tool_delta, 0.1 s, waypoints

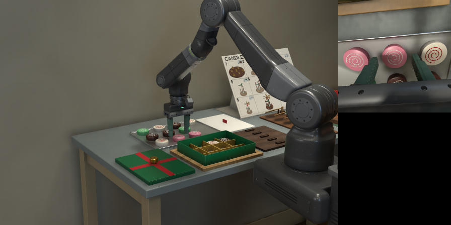R 32 644 1874, 0 100 0, -84 0 -54, 62. Base. Camera 685, 0 29 96, 100 1 0

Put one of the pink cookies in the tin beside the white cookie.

R500499511501500500500 B499500500
